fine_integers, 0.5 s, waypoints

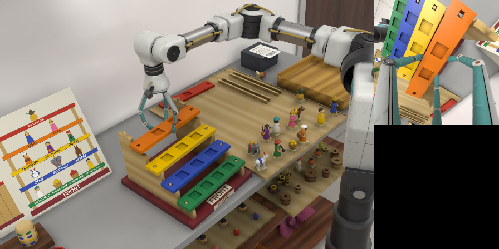R 629 -39 206, -1 1 -100, 91 -41 -1, 65, tips 0 -45 199, 30 19 198, -31 19 199. Base. Camera 101 1021 1028, 31 -76 -57, -94 -32 -9
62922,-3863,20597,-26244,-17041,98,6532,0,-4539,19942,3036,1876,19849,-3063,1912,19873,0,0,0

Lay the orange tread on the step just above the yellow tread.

62765,-3836,19049,-26336,-16938,93,5007,0,-3619,19842,2920,1360,19840,-2874,1322,19806,-2,1,1
